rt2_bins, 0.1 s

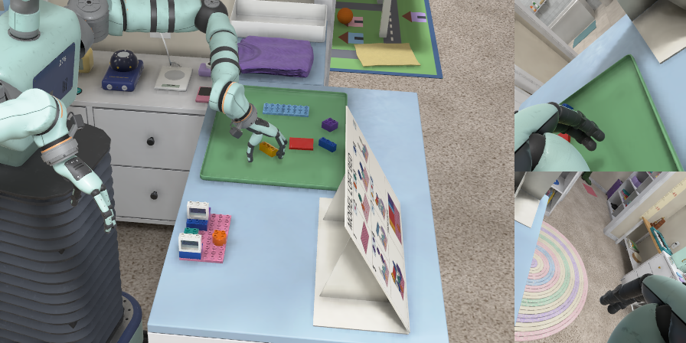R 413 -391 272, 0 0 -100, 93 -38 0, 81, tips 13 -10 103, 18 89 104, 3 90 105. L 567 187 55, 0 -1 -100, -82 -58 1, 62, tips 12 -1 104, 18 -77 105, 4 -76 105. Base. Camera 1026 -1396 1204, -23 77 -59, 95 31 3

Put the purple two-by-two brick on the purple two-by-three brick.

0 128 128 128 128 128 128 0 128 128 128 128 128 128 128 128 128 137 150 128 128 128 138 57 128 128 128 128 128 128 128 128 128 128 128 128
